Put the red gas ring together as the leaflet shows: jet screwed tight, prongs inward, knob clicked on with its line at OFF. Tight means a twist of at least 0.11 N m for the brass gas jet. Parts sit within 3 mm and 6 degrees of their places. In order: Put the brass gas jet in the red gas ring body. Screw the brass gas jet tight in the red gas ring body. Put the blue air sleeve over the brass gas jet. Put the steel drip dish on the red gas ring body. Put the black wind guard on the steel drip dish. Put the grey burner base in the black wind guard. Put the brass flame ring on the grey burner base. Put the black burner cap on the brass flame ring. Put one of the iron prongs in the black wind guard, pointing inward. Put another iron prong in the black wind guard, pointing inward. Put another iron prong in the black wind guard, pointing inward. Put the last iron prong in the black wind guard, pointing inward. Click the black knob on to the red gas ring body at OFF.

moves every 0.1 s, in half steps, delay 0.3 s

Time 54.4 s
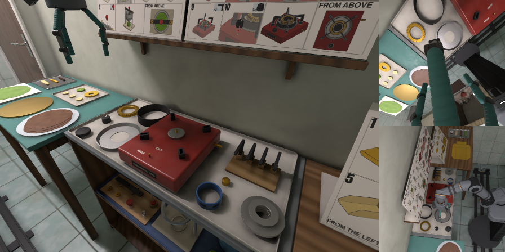C533 R416535407500600500582500443128e399446352

hold
B500495500
B500482500
B500467500
B501459500
B501462500
B500473500
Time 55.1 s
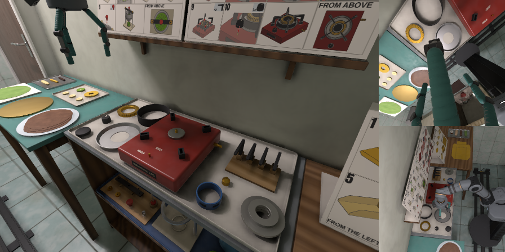C533 R421535403501600500582500443128e405446348

hold
hold
hold
hold
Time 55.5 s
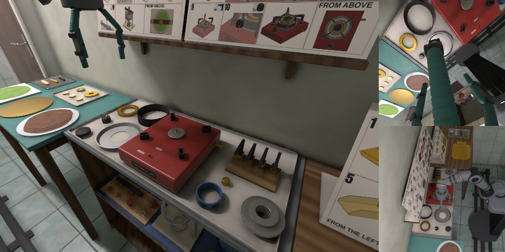C533 R434535395500600501582501443128e415446341

hold
hold
hold
R508506495500496500460
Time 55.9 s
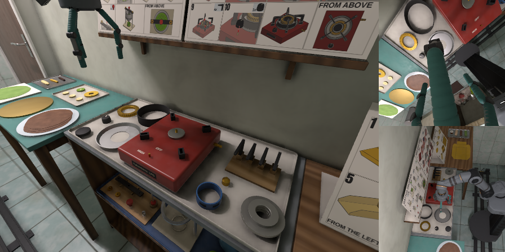C533 R432535396500600500582500443128e414446342

R521512488500488500460
R542520475500478500460
R559530464500470500460
R576540453500462500460
